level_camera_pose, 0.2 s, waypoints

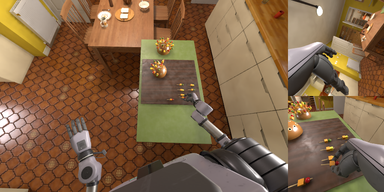R 348 793 248, -50 84 20, 59 16 79, 2, tips 14 33 123, 21 57 125, 5 44 69, -11 40 61, -27 38 56. L -355 580 -4, -63 61 49, -1 62 -78, 96, tips 15 12 123, 26 -105 124, 5 -106 125, -16 -106 122, -40 -102 103. Base. Camera 840, 0 95 31, 100 0 0
R587698312450584520559516579002t500500500i500500500m500500500r500500500l500500500 L411645249437561549499562422096t500500500i500500500m500500500r500500500l500500500 B500500500

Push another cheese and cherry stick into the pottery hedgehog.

R578687340464593508534505594000t504510498i499491496m500500495r500501496l500501497
